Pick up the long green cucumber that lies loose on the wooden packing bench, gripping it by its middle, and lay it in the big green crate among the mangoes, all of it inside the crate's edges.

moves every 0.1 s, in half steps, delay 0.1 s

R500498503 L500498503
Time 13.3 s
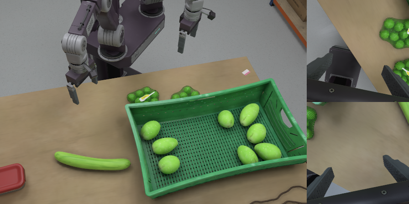C555 R443756439500600500448500414110e457688502 L549748505500600500449500414110e528703560

R500494503 L500494503
R500482503e499484499 L500484503e500484500
R501466501e499466499 L500468503e499464501
R501452501e499456499 L501452501e500458497
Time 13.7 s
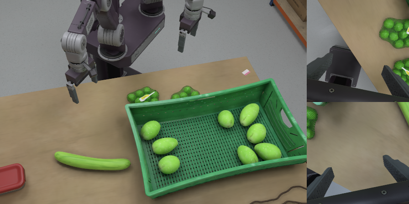C555 R443752439500600500448500414110e457685502 L549745505500600500449500414110e528700560

R500444503e499456499 L500444503e504466490
R500448503e499458499 L500448503e501464493
R499454501e499458499 L500454503e500462497
R499458501e499458499 L501460501e500458500
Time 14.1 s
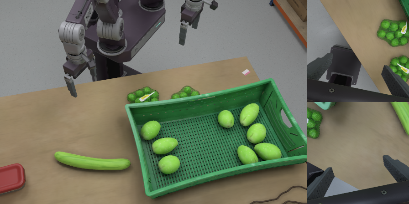C555 R443742439500600500448500414110e457678502 L549735505500600500449500414110e528694559

R500456503e499458499 L501458501e500458500
R501456501e500458500 L500456503e499458499
R501458501e500458500 L500458503e499456501
R500468503e500458500 L499470501e496448507
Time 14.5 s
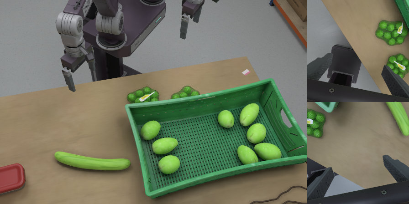C555 R443732439500600500448500414110e457667502 L549725505500600500449500414110e528682559

R500484503e500474500 L499486501e496466507
hold
hold
hold
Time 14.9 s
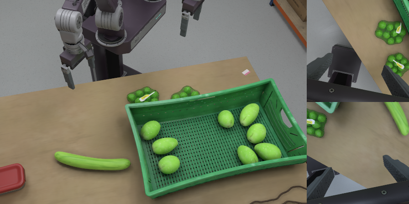C555 R443731439500600500448500414110e457663502 L549723504500600500449500414110e528678560

hold
R498510479496496499460
R497524455491490497460
R495538431486484494460
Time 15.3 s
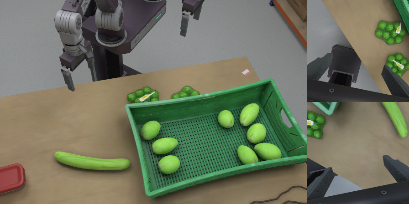C555 R443732436501600498450499413110e457664500 L549723505500600500449500414110e528678560

R495546417484480493465
R498552411483480492500
R498554411482480493500 L501498504
R499554412480480492500
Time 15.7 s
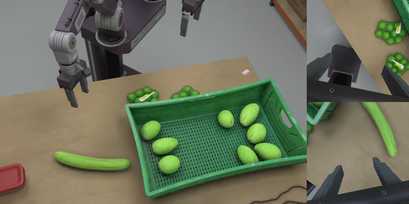C555 R442744416508599488464491407066e453671487 L549723504500600500449500414110e528678560

R501556414482480490500
R502560415482480490500
R505564418482480490500
R509566422482480490500
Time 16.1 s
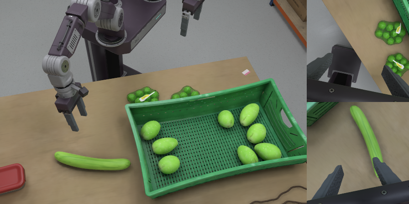C555 R443756401516597480476484404066e449679477 L549723505500600500449500414110e528678560

R514568429483480489500
R515564442484482487500
R515558456487484490500
R513542473489490494500
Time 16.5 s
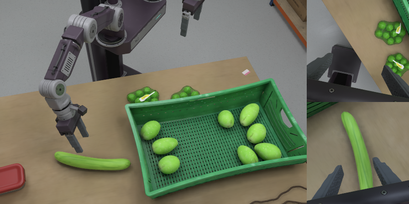C555 R445770387527593474487476404066e445694466 L549723504500600500449500414110e528678560

R510526487493494496500
R506510497
hold
R500498500497500500500
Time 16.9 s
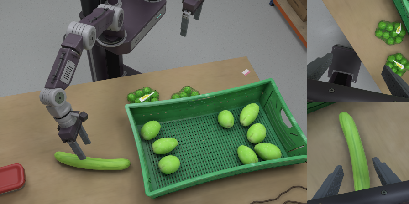C555 R447775384530591472491473404066e444700463 L549723505500600500449500414110e528678560

hold
hold
R510524496
R521550487
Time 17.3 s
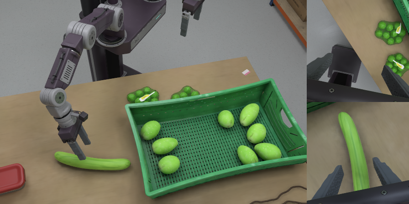C555 R448777383531591471491472404066e444701463 L549723505500600500449500414110e528678560

R527564481
R524562481
R520552486
R513536490
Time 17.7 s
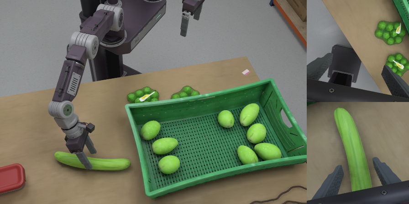C555 R452789379531591471491473404066e446708459 L549723504500600500449500414110e528678560

R508520494
R504512499
hold
hold
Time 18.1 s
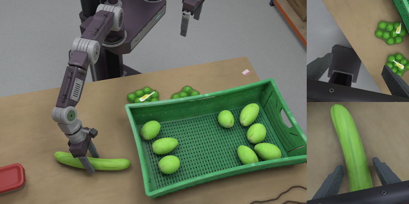C555 R454794378530591471491472404066e447713457 L549723505500600500449500414110e528678560

R500498503
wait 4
R500494506
hold
hold
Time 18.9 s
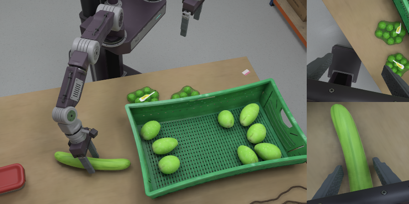C555 R454794378530591471491472404066e447713458 L549723505500600500449500414110e528678560

hold
R500498503500500500493
hold
hold
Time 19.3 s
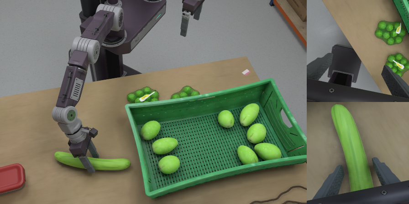C555 R454794378530591471491472404059e447713458 L549723505500600500449500414110e528678560

R500496503500500500493
hold
R500498503500500500493
hold
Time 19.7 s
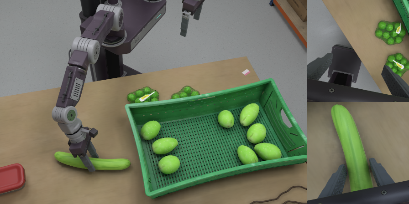C555 R454794378530591471491472404048e447713458 L549723505500600500449500414110e528678560

R500498503500500500493
hold
hold
R500494503
R500478503500500500493
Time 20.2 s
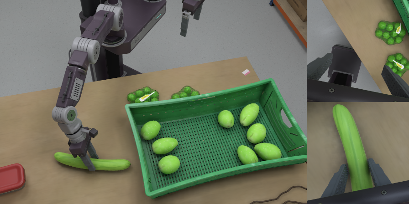C555 R454794378530591471491473404046e447713458 L549723505500600500449500414110e528678560

R500452503500500500504
R500420506
R501398507
R503386508
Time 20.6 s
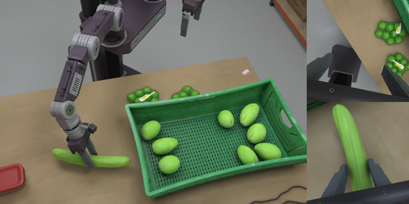C555 R454783378530591471491473404045e447709459 L549723504500600500449500414110e528678560

R509386511
R526390514
R547400518
R574424522
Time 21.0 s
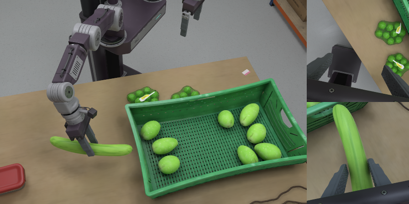C555 R459758380530591471491473404045e451697463 L549723504500600500449500414110e528678560

R595452526
R606476529
R609490532499500499500
R608496533
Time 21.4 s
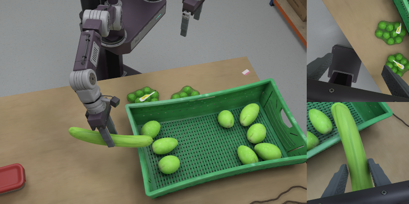C555 R478752385530591471490472404045e459688468 L549723505500600500449500414110e528678560

R606494534
R608492533501500499500
R608494533
R608494533500500500500
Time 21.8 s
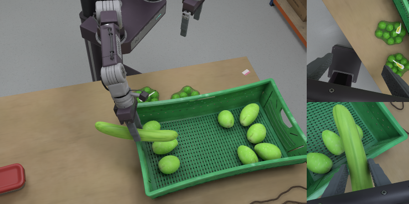C555 R504752391530591471489473404045e472682474 L549723504500600500449500414110e528678560

R606494534
R606492534499502499500
R608494533
R608494533
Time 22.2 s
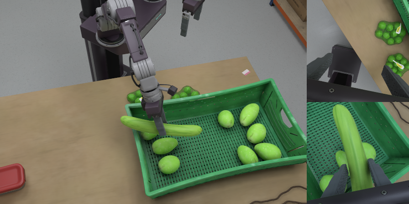C555 R527752398529591470488472405045e483682477 L549723504500600500449500414110e528678560

R608494533
R608496533
R605498533
R594506530500500497500
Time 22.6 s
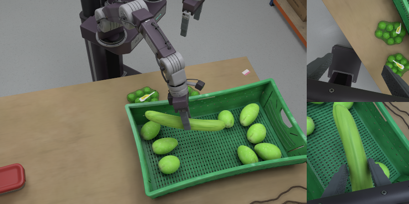C555 R547753403529591470488472405045e491685478 L549723504500600500449500414110e528678560

R579512525
R555514518499500499500
R531510514
R511502508
